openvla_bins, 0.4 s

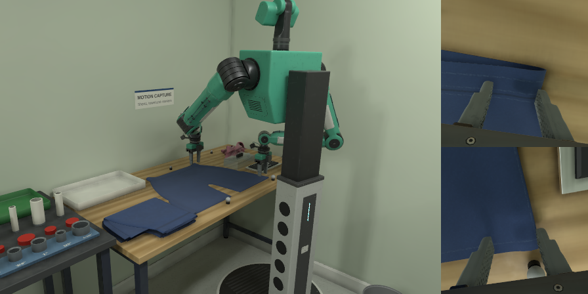R 243 149 1934, -1 96 27, 65 -20 74, 51. L -160 90 2101, -3 96 28, 64 -20 74, 51. Base. Camera 702, 3 -96 -27

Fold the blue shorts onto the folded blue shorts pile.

127 134 128 128 128 128 118 127 134 129 128 128 128 118 128 128 128
